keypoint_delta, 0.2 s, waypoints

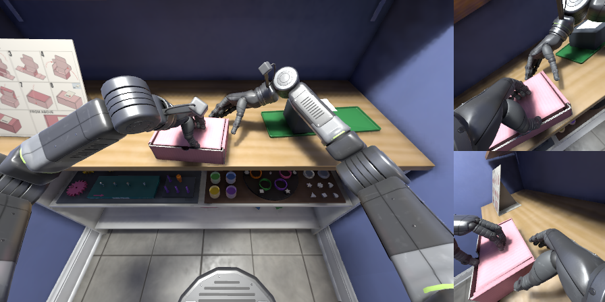R -13 349 427, -56 64 -53, -66 4 75, 94, tips 15 -7 124, 21 101 126, 4 101 126, -12 102 122, -28 101 104. L -83 330 342, 20 98 8, -14 10 -99, 58, tips 19 -16 124, 21 -88 125, 4 -92 125, -12 -90 122, -28 -92 108. Base. Head 0 40. Camera 1266, 0 76 65, 100 0 0

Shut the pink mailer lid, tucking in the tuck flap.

R536484485481500504492497524t500498500i500501500m500502500r500502500l500501499 L500501514497492461500510486t496510500i500499500m500498501r500500500l500500500 B500500500
